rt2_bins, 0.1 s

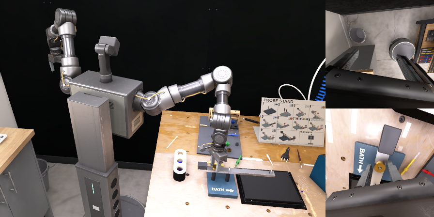R 60 -630 119, 0 0 -100, 71 71 0, 41. L 308 576 344, 0 0 -100, 0 -100 0, 110. Base. Camera -1000 -755 1083, 79 32 -51, 39 -92 2

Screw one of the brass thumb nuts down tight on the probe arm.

0 128 128 128 128 128 128 165 128 128 128 128 128 128 0 128 128 128
